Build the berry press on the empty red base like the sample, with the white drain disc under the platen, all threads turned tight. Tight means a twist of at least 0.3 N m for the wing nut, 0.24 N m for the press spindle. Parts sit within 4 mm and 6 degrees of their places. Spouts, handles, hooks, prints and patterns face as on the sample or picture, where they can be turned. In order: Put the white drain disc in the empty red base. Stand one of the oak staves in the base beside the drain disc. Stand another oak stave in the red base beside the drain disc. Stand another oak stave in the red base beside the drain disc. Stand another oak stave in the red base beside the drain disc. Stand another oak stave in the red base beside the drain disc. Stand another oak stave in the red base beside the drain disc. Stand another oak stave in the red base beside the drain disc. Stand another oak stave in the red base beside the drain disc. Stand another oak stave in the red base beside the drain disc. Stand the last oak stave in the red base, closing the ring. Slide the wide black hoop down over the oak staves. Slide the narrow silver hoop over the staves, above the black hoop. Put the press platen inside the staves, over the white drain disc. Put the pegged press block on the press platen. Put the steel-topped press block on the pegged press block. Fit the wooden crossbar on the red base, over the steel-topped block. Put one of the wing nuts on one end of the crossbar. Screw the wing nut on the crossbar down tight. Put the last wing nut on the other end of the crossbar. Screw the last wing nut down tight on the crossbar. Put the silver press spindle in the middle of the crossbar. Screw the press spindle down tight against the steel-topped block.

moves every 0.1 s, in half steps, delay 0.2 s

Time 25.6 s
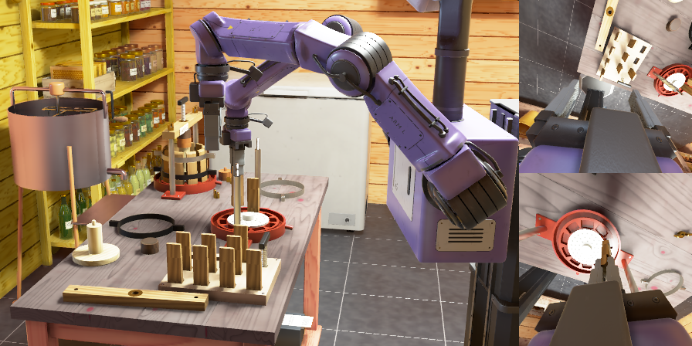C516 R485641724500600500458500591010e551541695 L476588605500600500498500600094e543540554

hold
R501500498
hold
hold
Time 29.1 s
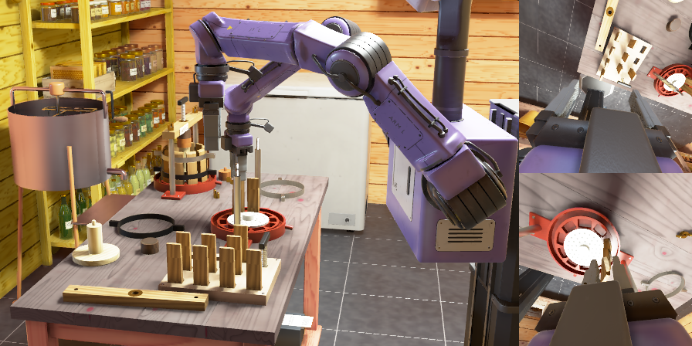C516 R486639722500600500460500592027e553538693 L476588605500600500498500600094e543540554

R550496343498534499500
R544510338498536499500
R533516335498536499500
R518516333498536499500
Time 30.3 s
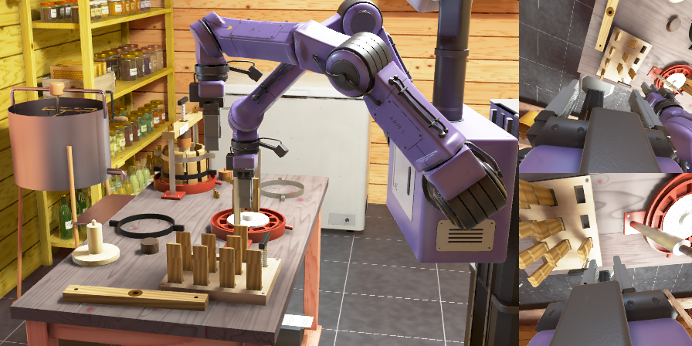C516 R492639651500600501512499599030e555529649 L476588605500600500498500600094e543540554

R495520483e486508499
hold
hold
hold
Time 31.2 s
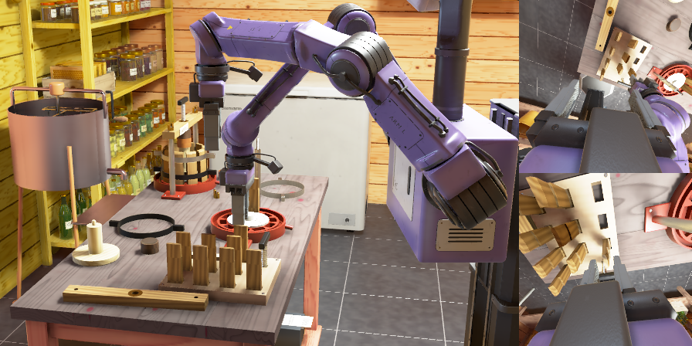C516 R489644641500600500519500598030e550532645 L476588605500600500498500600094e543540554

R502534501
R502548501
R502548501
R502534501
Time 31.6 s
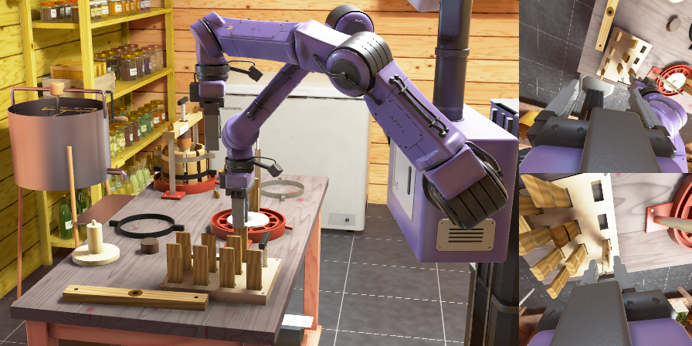C516 R489647641500600500519500598030e549533645 L476588605500600500498500600094e543540554

R500518500500502500470
hold
R500500500
hold
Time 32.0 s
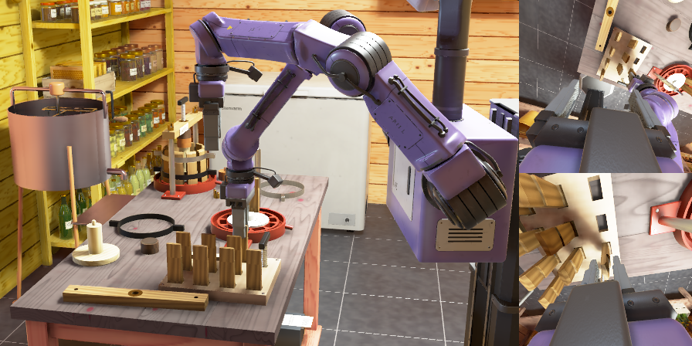C516 R489653642500600500519500598013e545535645 L476588605500600500498500600094e543540554

R500496500
R500480500
R499460502500498500500
R492434517500490500500
R482420539500480500500
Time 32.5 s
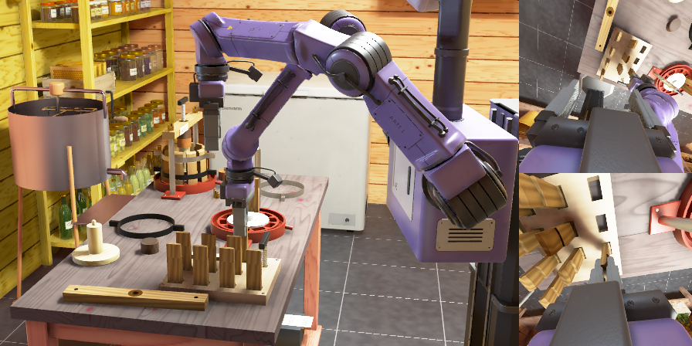C516 R489652642500600500519500598010e546535645 L476588605500600500498500600094e543540554

R462428577500462500500
R445448612500446500500
R438472637501434498500
R436484648502428501500
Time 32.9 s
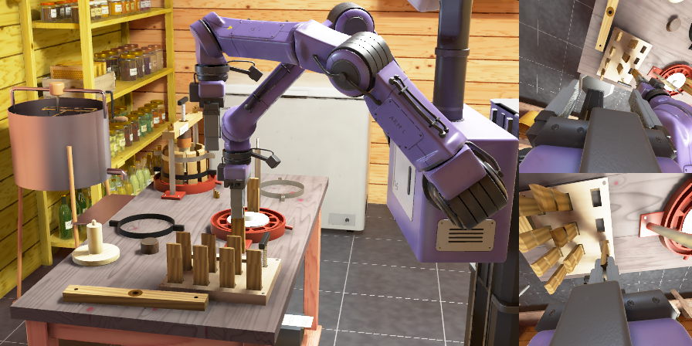C516 R487641646500600500510500599010e550531650 L477588604500600500498500600094e543540554

R447488654502426501500
R460486657502426501500
R479484659502426501500
R495486662502426501500
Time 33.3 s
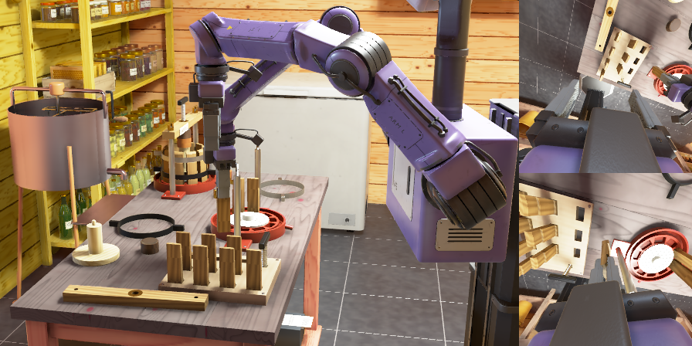C516 R477637669500600499472501596010e546534668 L476588605500600500498500600094e543540554

R509492663502426501500
R517500659500428500500
R522524643500436500500
R521546619500446500500
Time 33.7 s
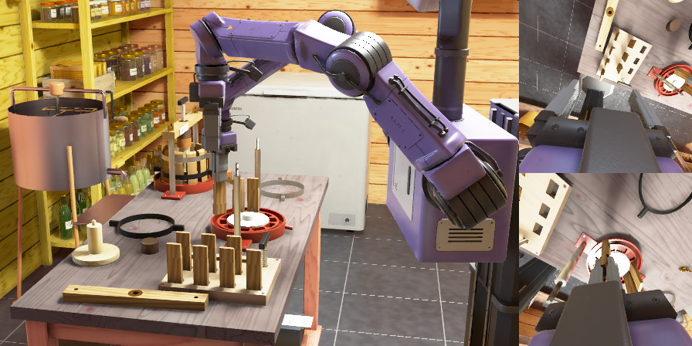C516 R474634695500600500435500576010e547538687 L476588605500600500498500600094e543540554

R515558578503464500500
R505556542
R502536514502492501500
hold
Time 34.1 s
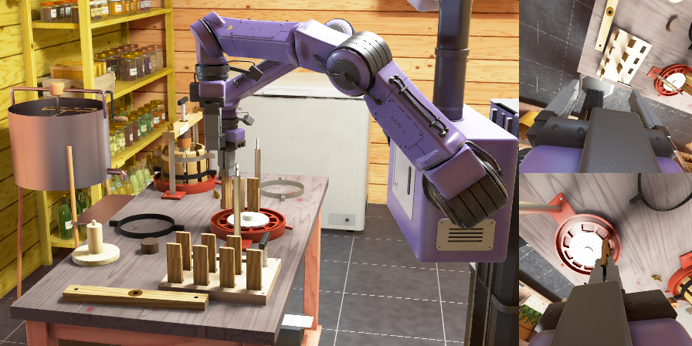C516 R478640717500600499414501551010e550546701 L476588605500600500498500600094e543540554

hold
hold
hold
R498500499
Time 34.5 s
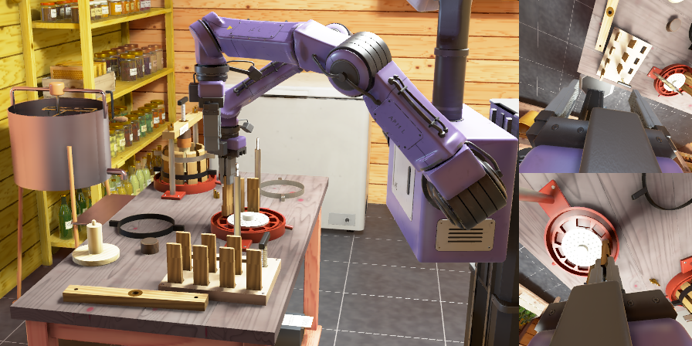C516 R478645718500600500412500548010e549548703 L476588605500600500498500600094e543540554

hold
hold
hold
hold
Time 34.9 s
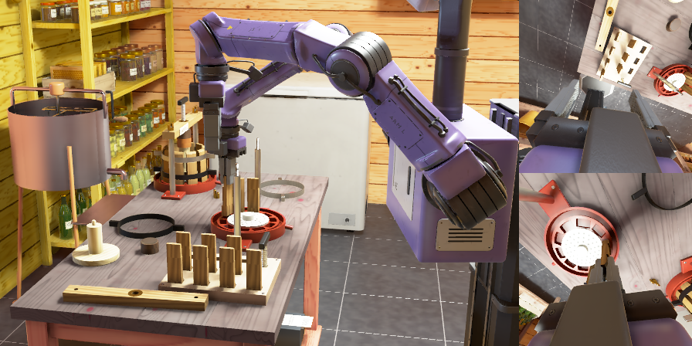C516 R478645718500600500412500548010e549548703 L476588605500600500498500600094e543540554

R500504500
R498508499
R498514499
R498514499
R500516500
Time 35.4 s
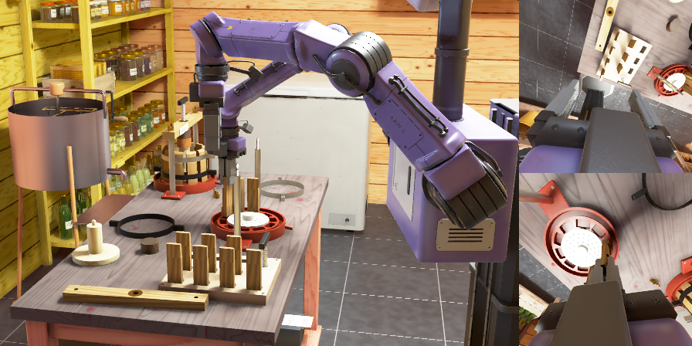C516 R478646718500600500412500548010e549548703 L476588605500600500498500600094e543540554

R500514500
R501514498
R501514498
R501512498
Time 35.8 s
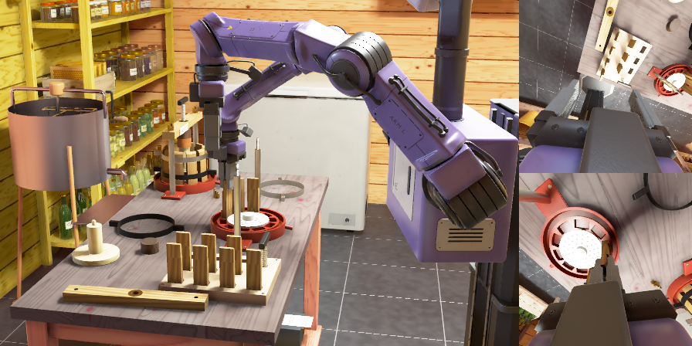C516 R478648718500600500412500548010e548549703 L476588605500600500498500600094e543540554

hold
hold
R500500500500500500517 L502500497
L511500483
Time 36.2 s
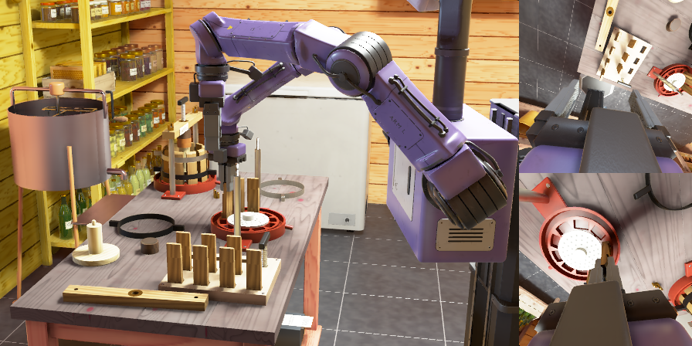C516 R478650718500600500412500548010e547550703 L476588605500600500498500600094e543540554

R500498500 L524502463
R500480500 L546502429
R499454494500502500500 L567502400
R494422475502510501500 L584502375
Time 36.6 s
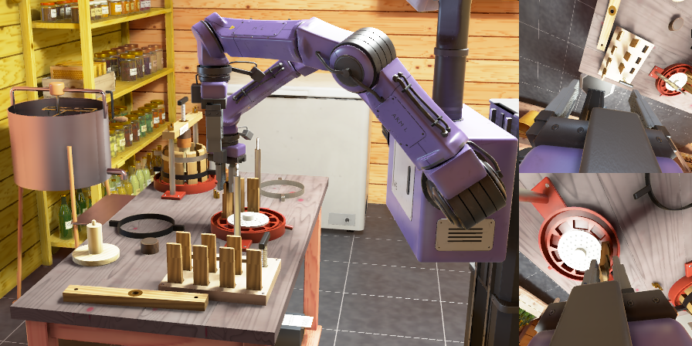C516 R478650718500600500412500548027e547550703 L479588600500600500498500600094e546536549

R488404447502522501500 L592502361e589452369
R479418404500538500500 L597504355e578478343
R470446367500552500503 L598504353e563510318
R464482342498562499500 L597506355e551544303
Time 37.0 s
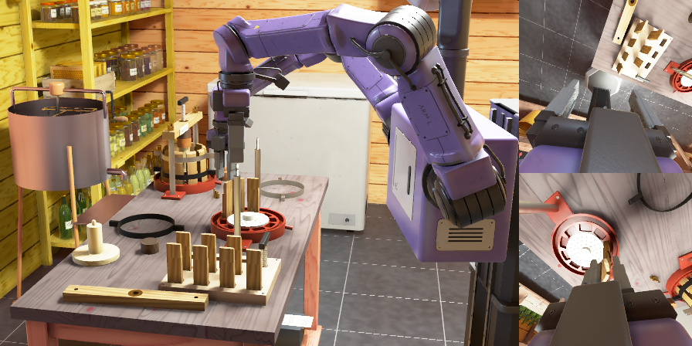C516 R477638714499600501416499554027e549545700 L491589582499600500498500600094e557528535

R459502332500568500500 L594506355e547574305
R460512331498568499500 L589508361e545596321
R460514331500570500500 L582512374e543608345
R460514331499568502500 L564520403e531598384
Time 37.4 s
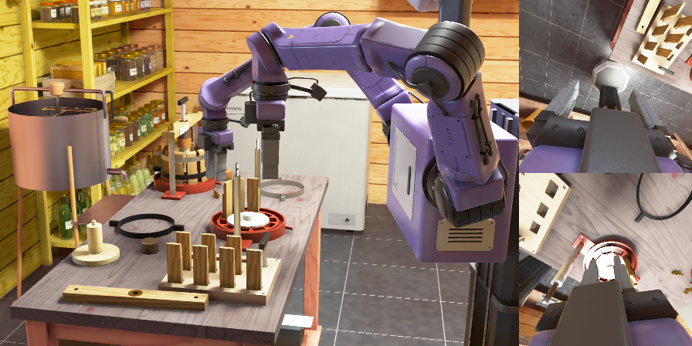C516 R471634689500600501439499579030e545539684 L507590559499600501498499600094e566532504

R460516331499568502500 L543526432e516580421
R460518331497568500500 L521522463e505548458
R459518335497568500500 Le499524482
R460520341497566500500
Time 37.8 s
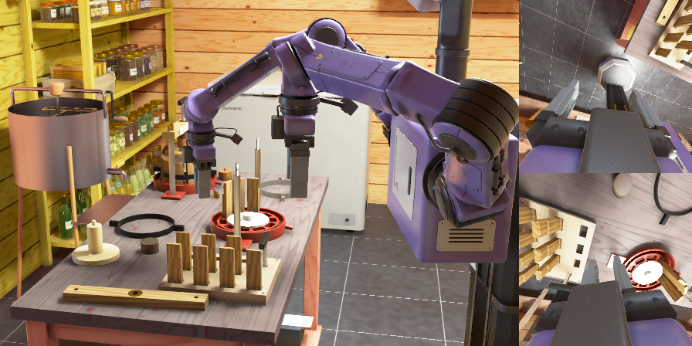C516 R463637658500600501478499598030e537541660 L517593542499600501499499600094e573550480

R465524355499560502500
R474532391499546502500
R485536429500528500500e480538467
R492528468500514500500
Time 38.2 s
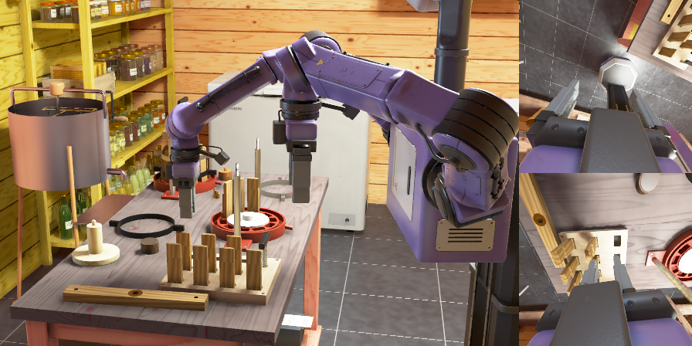C516 R458640636500600500510500600030e533547648 L518594542500600500498500600094e572551479

hold
hold
R500500500499500502500
hold
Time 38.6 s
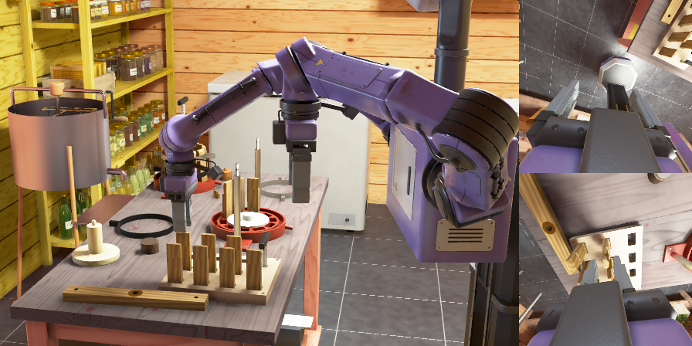C516 R456644630501600501519499598030e530552643 L517594542500600500498500600094e572551480

hold
hold
hold
hold
R500516503
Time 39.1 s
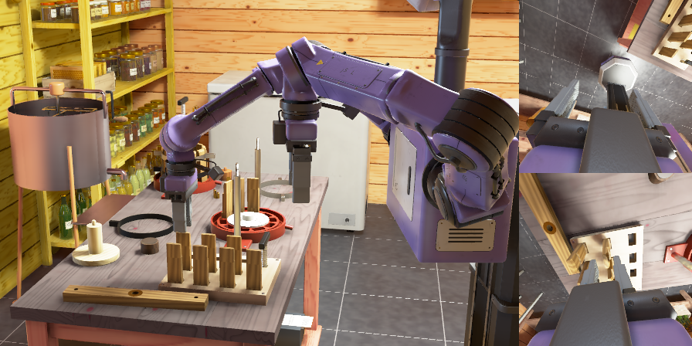C516 R456644630500600500519500598030e530552643 L517594542500600500498500600094e572551480

R500532503
R500546503
R500546503
R500534503
R499518502500500500470
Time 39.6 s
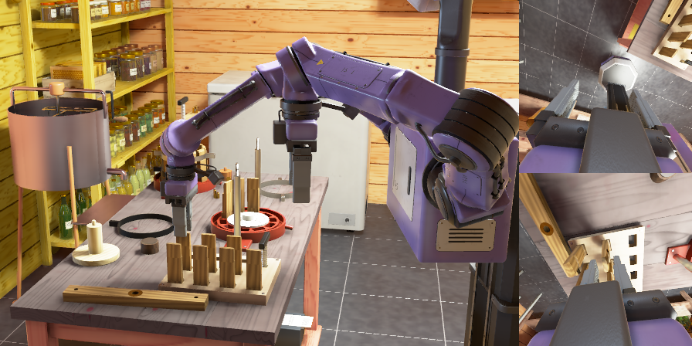C516 R456648630500600500519500598030e529553643 L518594542500600500498500600094e572551480

R500506500
hold
hold
R500496500
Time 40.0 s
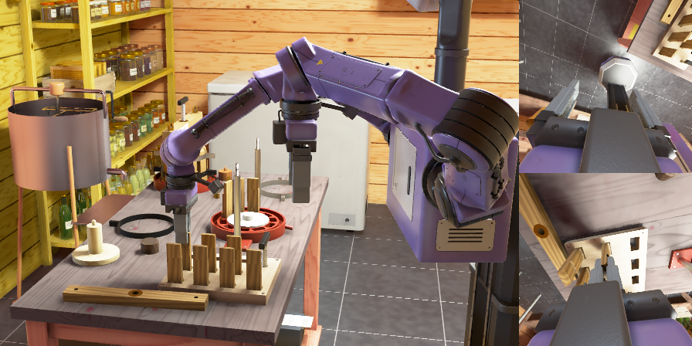C516 R456653630500600500519500598010e528555643 L518594542500600500498500600094e572551480

R500476500
R502450504500498500500
R505414519500486500500
R512394546500470500500
R524406593500438500500
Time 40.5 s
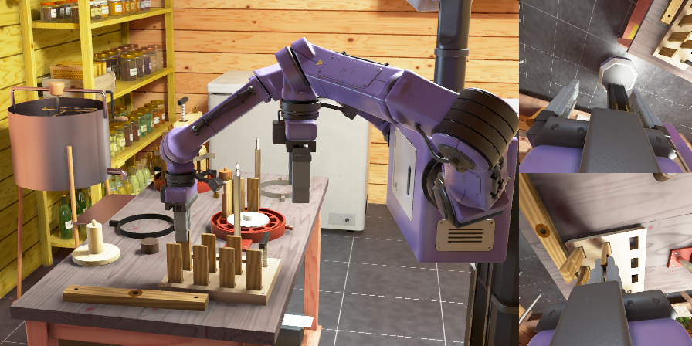C516 R456650630500600500519500598010e529554643 L517594542500600500498500600094e572551480

R533438633498410499500
R541478665500388497500
R543502674501380498500
R545516678501376498500
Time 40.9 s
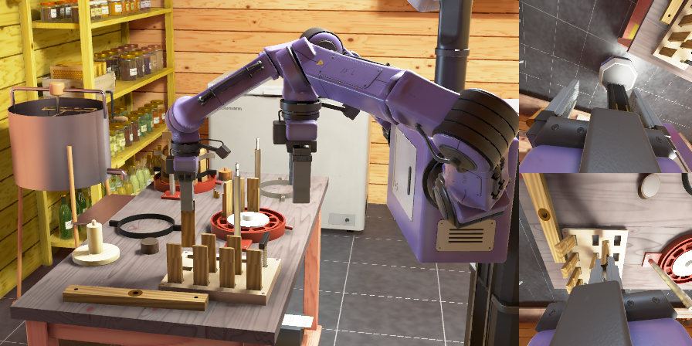C516 R459635642499600500491500600010e534544653 L518594542500600500498500600094e572551480

R546520677500376500500
R546520677500376500500
R543520677502376501500
R543524672502380501500
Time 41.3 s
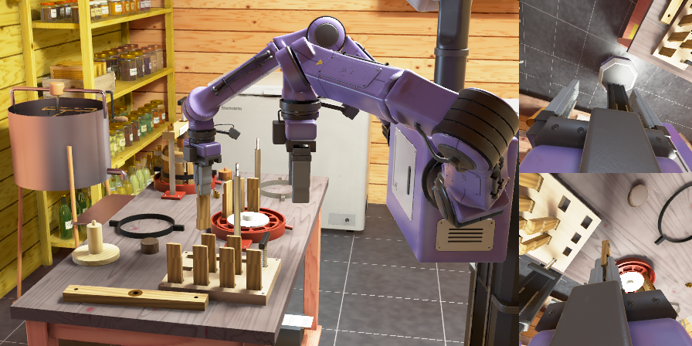C516 R466636670500600500430501572010e540540676 L517594542500600500498500600094e572551480

R538528658502390501500
R531538622503418500500
R521540580503446500500
R509530540
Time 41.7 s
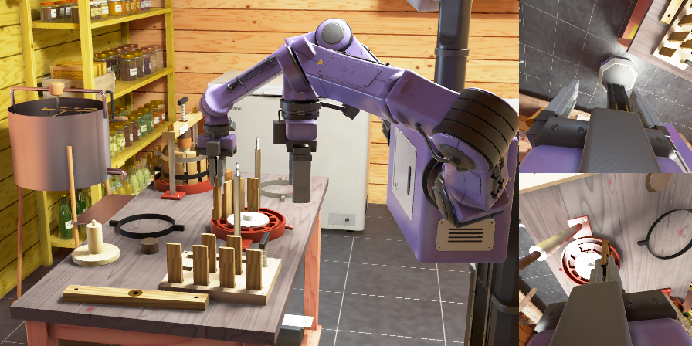C516 R473639698500600499401500512010e548546699 L518594542500600500498500600094e572551479

R503516515
R500504503500496500500
hold
hold
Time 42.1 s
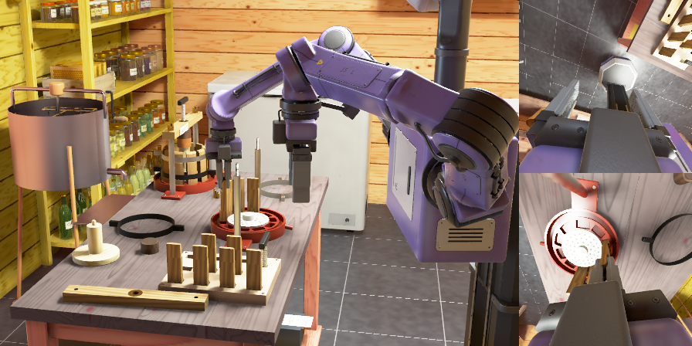C516 R476645708500600500401500488010e550550706 L517594542500600500498500600094e572551480

hold
hold
R500500500
R500500500
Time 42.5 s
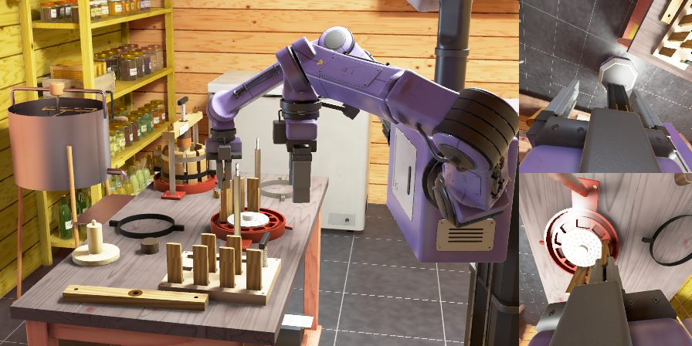C516 R476645708500600500401500487010e550551706 L517594542500600500498500600094e572551480

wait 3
R500500500
R500504500502502501500
R502508501
R502514501
R502514501
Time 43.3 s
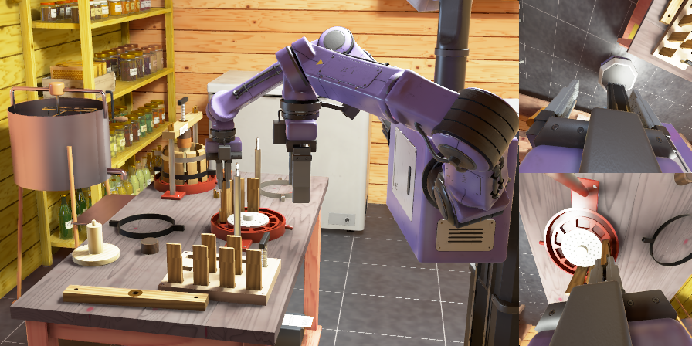C516 R476645708500600500401500487010e550551706 L517594542500600500498500600094e572551480

R502516501
R500514500
R500514500
R500514500
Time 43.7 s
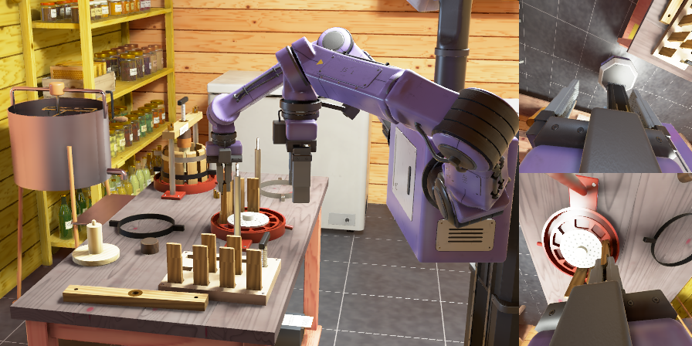C516 R476647708500600501401500488010e550551706 L517594542500600500498500600094e572551480

R500512500
hold
hold
hold
